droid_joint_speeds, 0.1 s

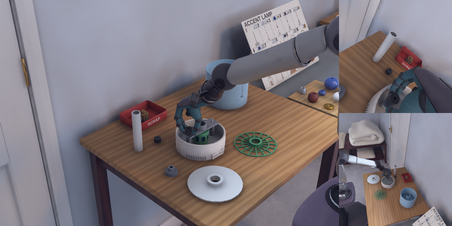R joints -13 15 0 106 -9 23 16, 551 116 95, -1 3 -100, 100 8 0, 29, tips 15 25 124, 24 68 125, 7 68 125, -10 40 66, -22 39 59. Torso joints 488. Base. Camera -273 967 867, 63 -59 -52, -69 -72 -2

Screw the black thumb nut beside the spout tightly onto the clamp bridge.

[1.12, 0.22, 1.04, -0.15, 1.00, 0.26, -2.13, 0.70, 0.000, 0.000, 0.000, 0.000, 0.000, 0.000, 0.000, 0.000, 0.000, 0.000, 0.000, 0.000, 0.000, 0.000, 0.000, 0.000, 0.000, 0.000, 0.00]
